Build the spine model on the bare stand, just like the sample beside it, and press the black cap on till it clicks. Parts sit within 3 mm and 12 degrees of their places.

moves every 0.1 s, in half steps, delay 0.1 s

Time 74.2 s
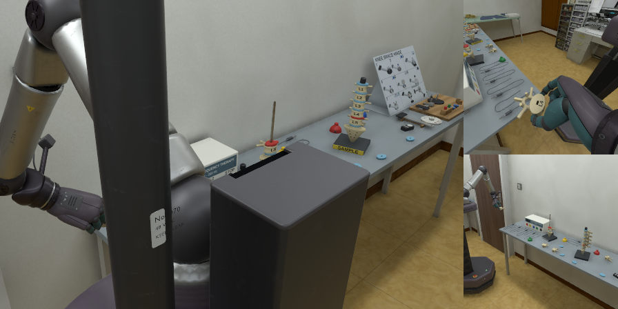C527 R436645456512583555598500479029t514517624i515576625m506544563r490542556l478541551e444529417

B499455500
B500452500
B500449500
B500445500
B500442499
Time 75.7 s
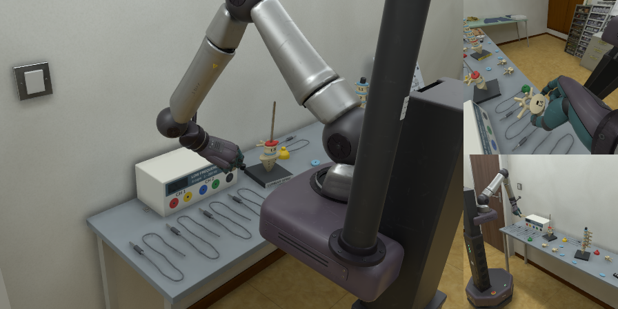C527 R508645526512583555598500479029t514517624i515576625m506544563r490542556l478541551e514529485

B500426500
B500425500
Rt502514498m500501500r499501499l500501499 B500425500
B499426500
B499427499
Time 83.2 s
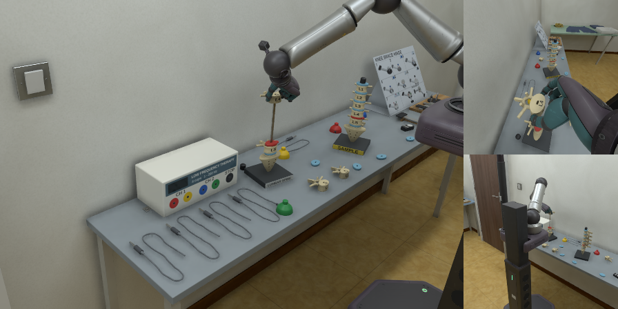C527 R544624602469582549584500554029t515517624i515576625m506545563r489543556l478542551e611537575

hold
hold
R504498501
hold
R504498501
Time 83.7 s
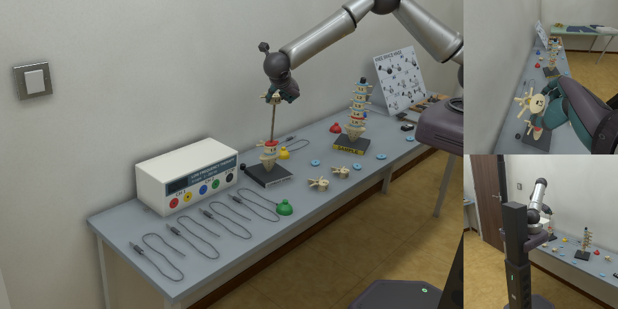C527 R544625602469582549584500554029t515517624i515576625m506545563r489543556l478542551e610537575

R504506501
R504514501
R504528501
R503538500
R503552500
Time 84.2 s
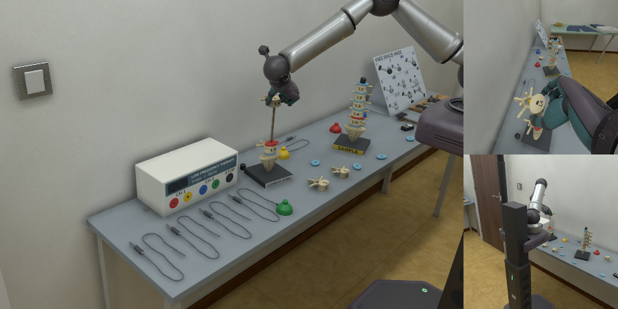C527 R544628602469582549584500554029t515517624i515576625m506545563r489543556l478542551e609538575

R503562500
R504574501
R503582500e473550493
R503586500
R503584500
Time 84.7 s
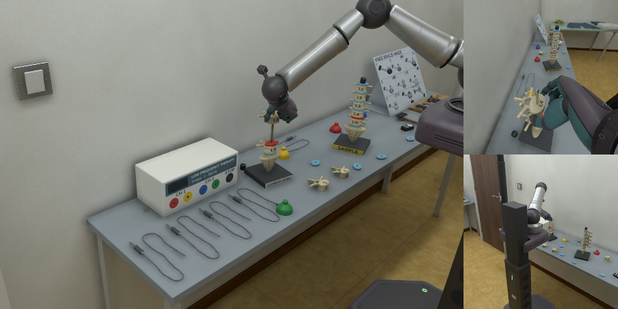C527 R544644602469582549584500554029t515517624i515576625m506545563r489543556l478542551e605547575

R504574501
R503560500
R503544500
R503532500
R504522501
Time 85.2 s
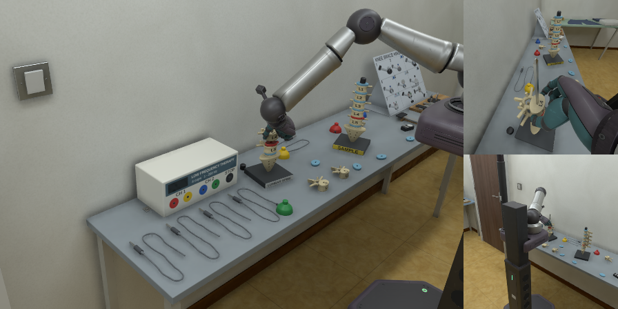C527 R544659602469582549584500554029t515517624i515576625m506545563r489543556l478542551e600558574

R503512500
hold
R503500500
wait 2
Rt500507499i501493499
Rt500499500i500499500
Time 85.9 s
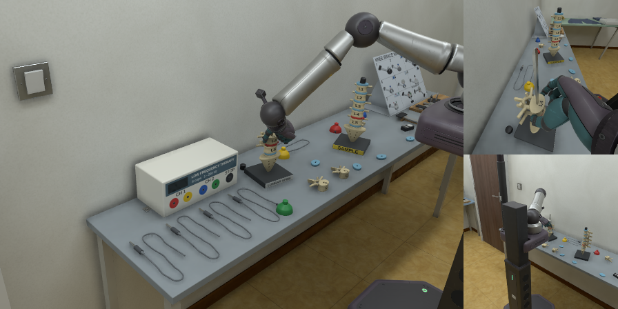C527 R544662602469582549584500554030t515516624i515576625m506545563r489543556l478542551e599560574

Rt500498500i500502500
Rt500496500i500504500
Rt500492500i500510500m500499503r500499502l500499501
Rt500492500m500499506r500498506l501498505
Rt500495500i500506500r500499504l501499504
Ri500501500m500500506r501497504l501498504
Rm500500505r500499505l501499504
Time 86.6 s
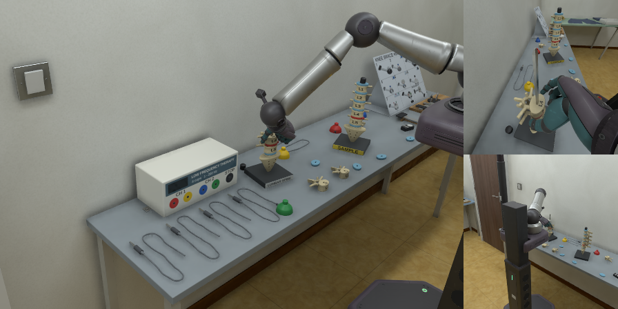C527 R544662602469582549584500554043t515507624i515586625m506544568r490541560l478540554e599560574

Rm500499505l501499504
R505498496
R510496490r500500502l500500502
R518490479
R525484466r500500501
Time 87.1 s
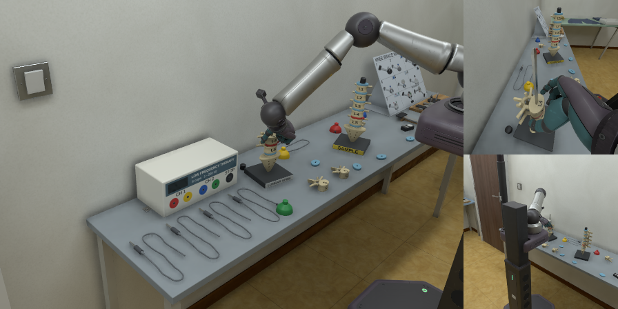C527 R544662601469582549584500554043t515507624i515586625m506543574r490540565l479539559e599560574

R531474454
R537468445
R538464444
R535466449
R527472463
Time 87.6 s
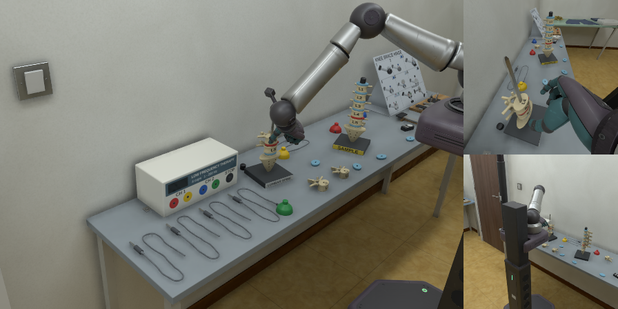C527 R551657591469582549584500554043t515507624i515586625m506543574r490540566l479539560e601552571

R515484479
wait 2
R503498500
hold
Ri500501500
Rt500496501i500506501
Rt500489501i500513500
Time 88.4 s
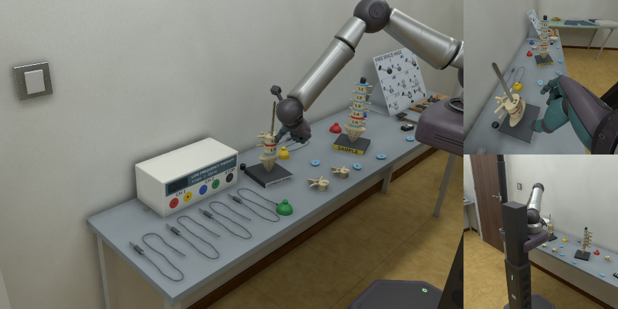C527 R554653586469582549584500554043t515507624i515586625m506543574r490540566l479539560e602549569

Rt500484500i500515499
Rt501485498i501513497
hold
Ri500503499
hold
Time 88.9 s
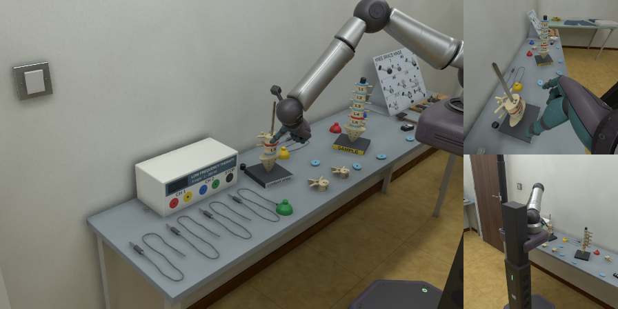C527 R554653586469582549584500554070t515489623i515605624m506543574r490540566l479539560e602549569

hold
hold
hold
R519496511500496500500t500511502i500490502
R538496523500490500500t500516500i500483499
R561492539499482502500t500515499i500484497
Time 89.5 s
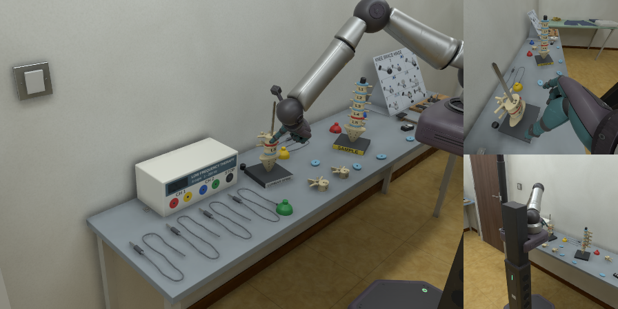C527 R554653586469582549584500554072t515488623i515605624m506543574r490540566l479539560e603548569

R578492552497474500500t499511494i500488490
R595488564498468499500t500510488
R606488572498464499500t500509486i500496492e557428527
R612488574500464497500t500505491i500496493e558432525
R614488575500464497500t499502499i500497498
